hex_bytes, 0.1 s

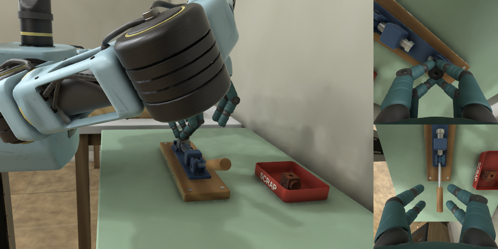R 45 150 596, 0 100 0, 97 0 24, 43, tips 19 -29 131, 19 30 131, -19 29 131, -19 -29 131. L 8 248 805, 0 100 0, -79 0 61, 0, tips 20 7 129, 19 -9 130, -19 -4 129, -19 5 130. Base. Camera 1186, 2 27 96, 100 -6 0

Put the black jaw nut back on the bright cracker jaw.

8008008008008008009EE8008008008008008008008008008008008008008008007F78045BCD537FE8178008007E98038007DF80380081F801800800800
